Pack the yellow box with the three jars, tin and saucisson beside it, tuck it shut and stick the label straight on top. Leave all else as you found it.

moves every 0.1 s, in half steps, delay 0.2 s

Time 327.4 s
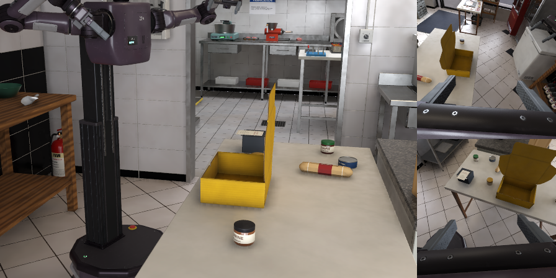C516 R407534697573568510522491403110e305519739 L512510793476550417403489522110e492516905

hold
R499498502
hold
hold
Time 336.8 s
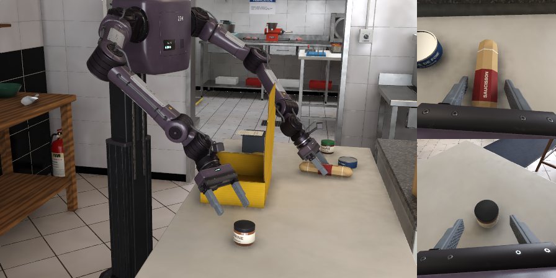C516 R518639559548564440422500437083e423545607 L612656689563573475463500407065e547561769

hold
L499498502500500500495
hold
L499496502
L499496502498500499495
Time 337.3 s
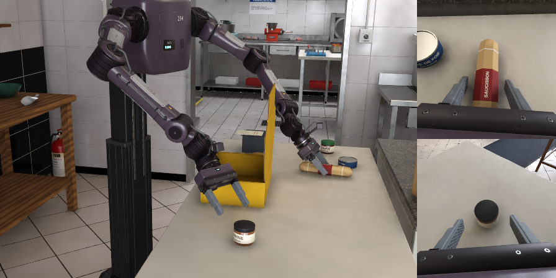C516 R518639559548564440422500437083e423545607 L612656689563573475463500407065e547561769

hold
L498500503500500500495
L498498503500500500495
L498498503500500500495
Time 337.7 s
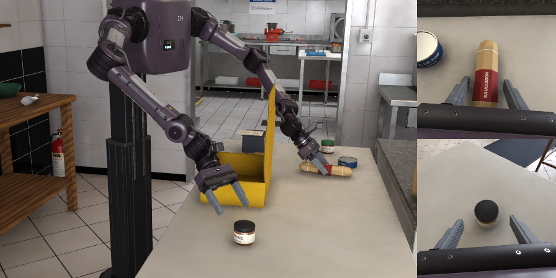C516 R518639559548564440422500437083e423545607 L612656689563573475463500407059e547561769

L499498502500500500495
L499498502500500500495
L499498502500500500495
L498498503500500500495
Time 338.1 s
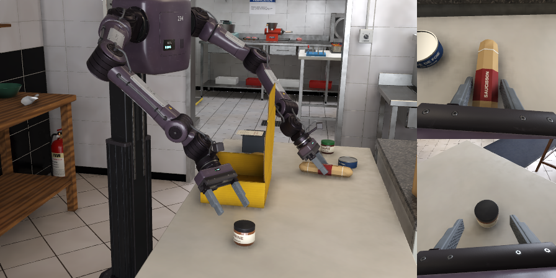C516 R518639559548564440422500437083e423545607 L612656689563573475463500407048e547561769

L498498503500500500495
L499498502500500500495
L499498502500500500495
hold
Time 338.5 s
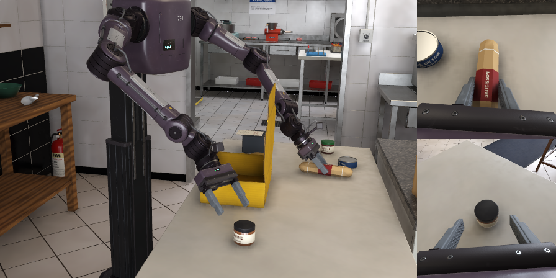C516 R518639559548564440422500437083e423545607 L612656689563573475463500407039e547561769

L499494502500500500495
L496476503
L491454508498504499500
L464448528498514499500
L432450547500522500500
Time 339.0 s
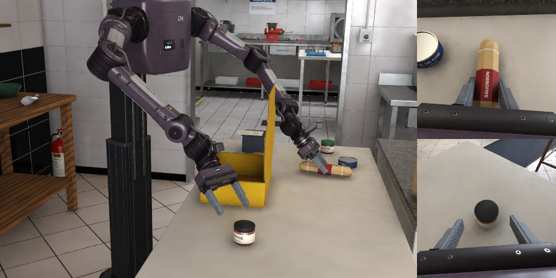C516 R518639559548564440422500437083e423545607 L612654689563573475463500407039e548560770

L417454554500528500500
L413458557500530500500
L414460555500530500500
L415458553500530500500
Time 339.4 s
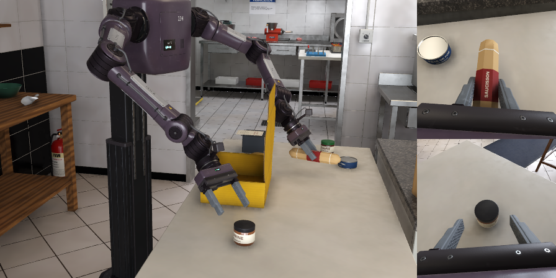C516 R518639559548564440422500437083e423545607 L600643697559573466450500414039e550552789

L415458553500532500500
L414458555500532500500
L411458556498530499500
L410458555498530499500
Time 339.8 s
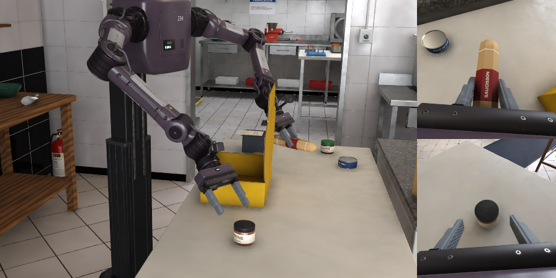C516 R518639559548564440422500437083e424545607 L581635709550573454431500427039e546542808

L408460549500534500500
L409462536500536500500
L413472504500536500500
L420482471500536500500
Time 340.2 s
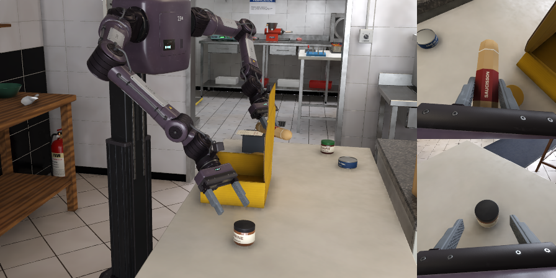C516 R518639559548564440422500437083e424545607 L564626719539573444418500443039e535533825

L431494436499536502500
L442504412499534502500e555532439
L450508401500532500500
L453508400501530498500
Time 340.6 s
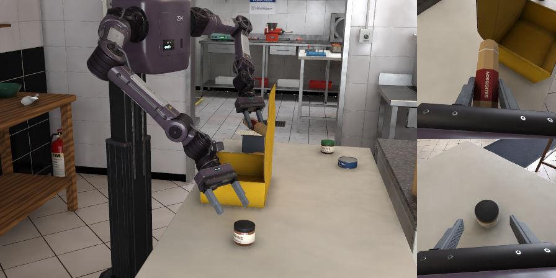C516 R518639559548564440422500437083e424545607 L545621715520573435405500470039e534532826

L452508402500530500500
L452506402500530500500
L453506405500530500500e538526393
L454506403498530499500e530522390
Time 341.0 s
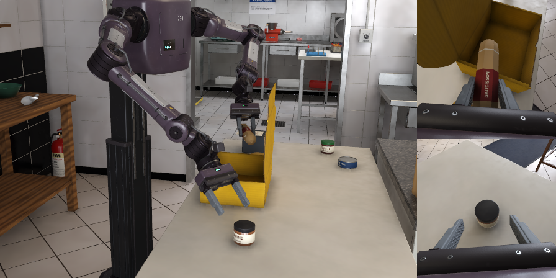C516 R518639559548564440422500437083e424545607 L534624692504573432400500493039e547540808

L454508403500530500500e521520390
L455508405500530500500e512518390
L455506408500528500500
L457506414498526499500
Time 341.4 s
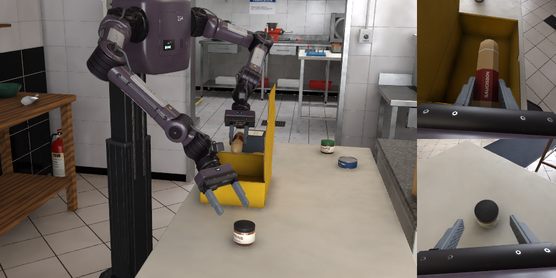C516 R518639559548564440422500438083e424545607 L524626670489573433401500517039e553546784

L465502432497522501500
L477502455499516502500
L490498481500508500500
L497498498
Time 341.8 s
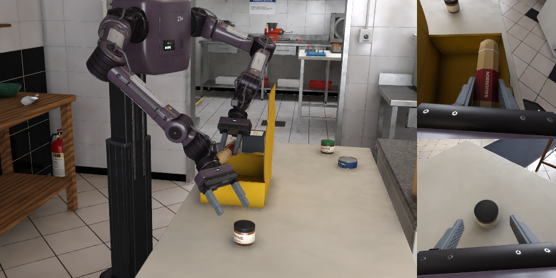C516 R518640559548564440422500437083e423545607 L515628651475573437407500536039e553549763

hold
hold
hold
hold
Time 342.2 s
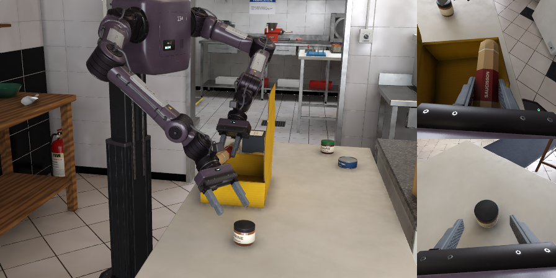C516 R518639559548564440422500437083e423545607 L514629648473573438408500539039e552549759

hold
L500498504
hold
hold
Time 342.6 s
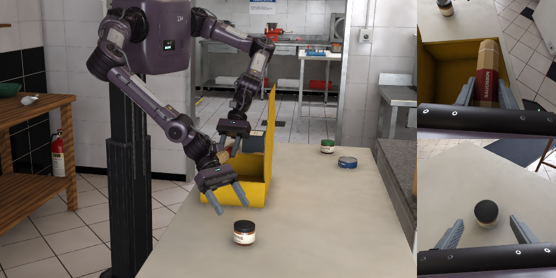C516 R518639559548564440422500437083e423545607 L514629648473573438408500539039e552549759

hold
L498514503
L499534502
L499552502
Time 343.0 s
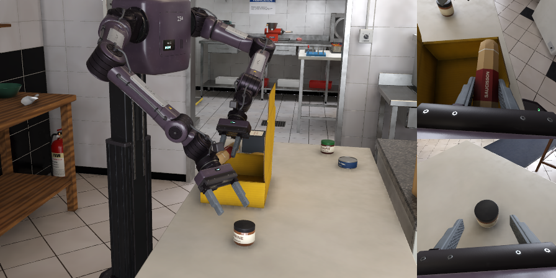C516 R518639559548564440422500437083e423545607 L514629648473573438408500539039e552549759

L501564503
L499568506
L500562504
L499550502
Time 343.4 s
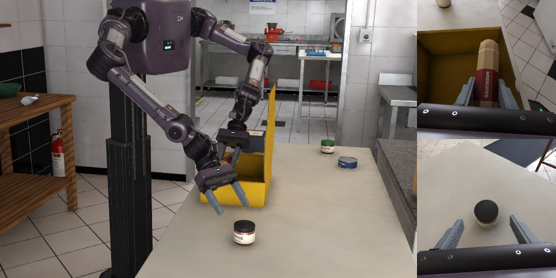C516 R518639559548564440422500437083e423545607 L514638648473573438408500540039e549554757

L500538504
L500528504
L501522503498500499510
L498512503
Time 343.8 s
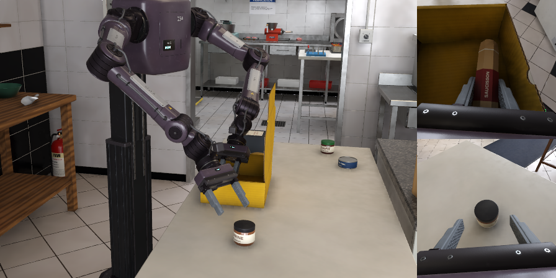C516 R518639559548564440422500437083e423545607 L514652648473573438408500540039e545560755

L498502503500500500500
hold
hold
hold
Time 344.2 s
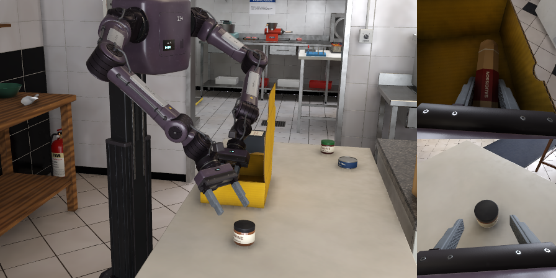C516 R518639559548564440422500437083e423545607 L514655648473573437408500540044e544562754

L500494504
L501476507
L504454509
L507432516
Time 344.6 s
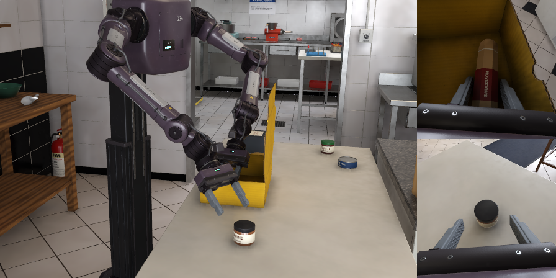C516 R518639559548564440422500437083e424545607 L514655648473573437408500540049e544562754

L508416523500498500540
L514410536500494500540
L523418549500490500540
L535442568500482500540
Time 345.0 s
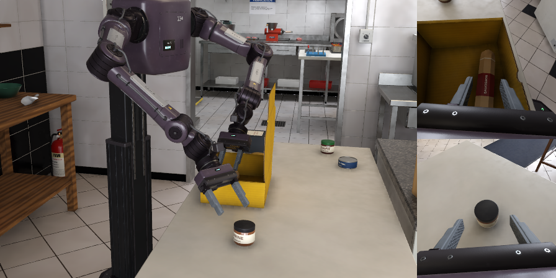C516 R518639559548564440422500437083e424545607 L515642651474573437408500539049e550555760

L543466582499472502539
L548480589499468502500e499478596
L549486592500468500500
L549486592500468500500
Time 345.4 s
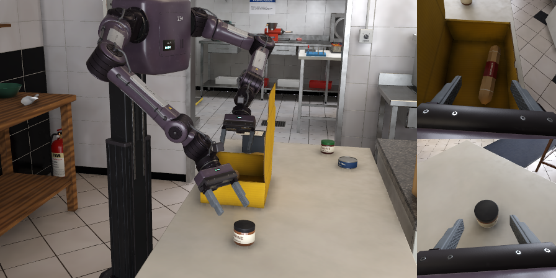C516 R518639559548564440422500437083e423545607 L524628667485573433403500522095e554548778

L549488592500468500500
L552486591500468500500
L552488591500466500500
L558490585500466500500
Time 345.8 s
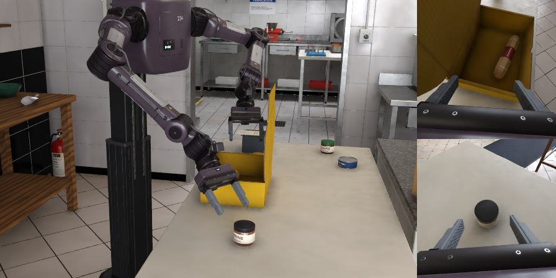C516 R518639559548564440422500437083e424545607 L535625687502573432400500498100e550542800

L565494576500466500500
L577502564500464500500
L584510550500464500500
L593516534500466500500
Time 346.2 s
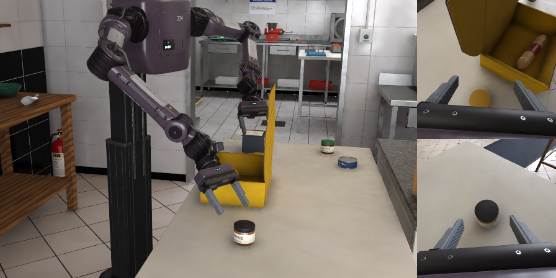C516 R518639559548564440422500437083e424545607 L547623703517573434403500475100e542536817

L600520522500466500500e513506482
L602522514501466498500e520508472
L602522511501468498500e521514466
L601524513500468500500e522518462
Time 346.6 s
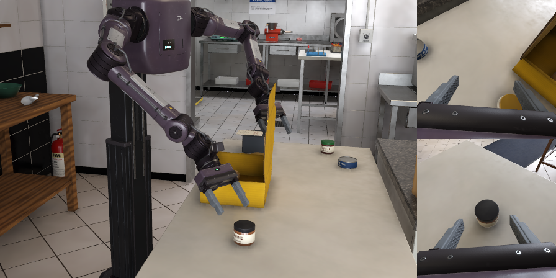C516 R518639559548564440422500437083e424545607 L570627712535573442415499447100e541536819

L601524513498466499500e522518462
L601522513499466497500
L601524513501466498500
L599524512500468500500
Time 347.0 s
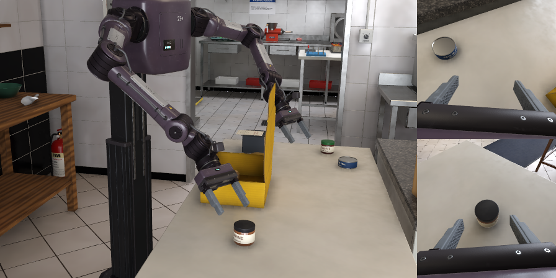C516 R518639559548564440422500437083e424545607 L593633714549573453431500428100e545539812

L598524514500468500500
L595522515500468500500
L589520513500470500500
L568516511501476498500
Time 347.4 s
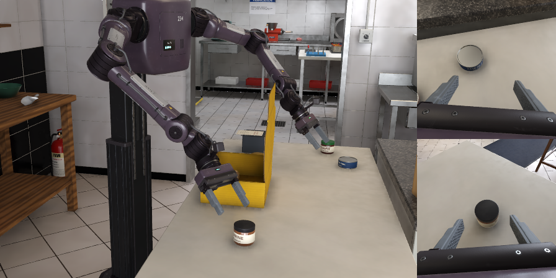C516 R518639559548564440422500437083e424545607 L616639717559573466451500413100e549544802

L546510508501482498500
L522504506
L504500505500498500500
L496498503
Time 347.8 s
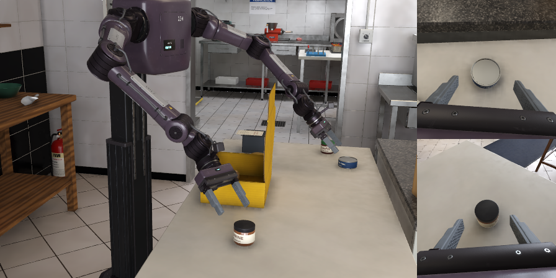C516 R518639559548564440422500437083e423545607 L630642718564573476466500406100e551549791

hold
hold
hold
L498498499
hold
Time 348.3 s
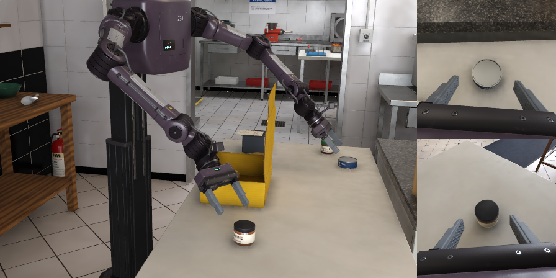C516 R518639559548564440422500437083e423545607 L630642718564573477466500406100e551549791

hold
hold
L511514497
L526532490
L538548485
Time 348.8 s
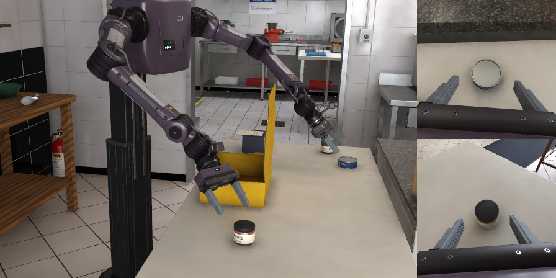C516 R518639559548564440422500437083e423545607 L630642718564573477466500406100e551549790

L541550484
L535542487
L526528491
L510514499
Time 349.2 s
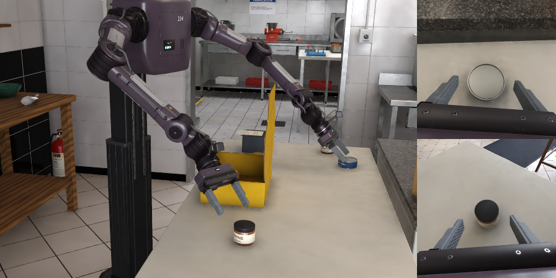C516 R518639559548564440422500438083e423545607 L637650716564573476466500406100e550556777

hold
hold
L496496503500500500460
L497496501500500500460
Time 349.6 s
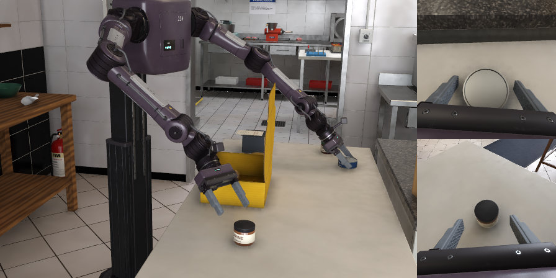C516 R518639559548564440422500437083e423545607 L642656714564573477466500406100e548560768

L497496501500500500460
hold
hold
L496496503500500500460
